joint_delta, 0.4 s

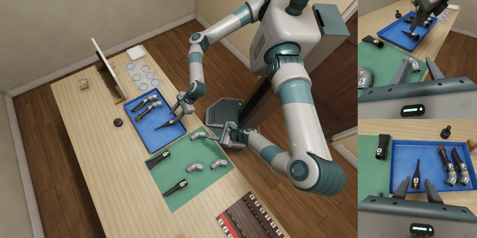R joints 65 -18 -90 81 -147 81 70, 545 333 86, 49 27 -83, 49 -87 1, 51. L joints -4 102 -71 142 -60 -41 -48, 337 402 85, 74 -28 -61, -26 -96 13, 58. Torso joints 748. Camera 449 768 995, 6 -42 -90, -99 -12 -1

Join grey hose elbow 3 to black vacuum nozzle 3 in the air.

R500497500496500497500500 L497494505500518499480500
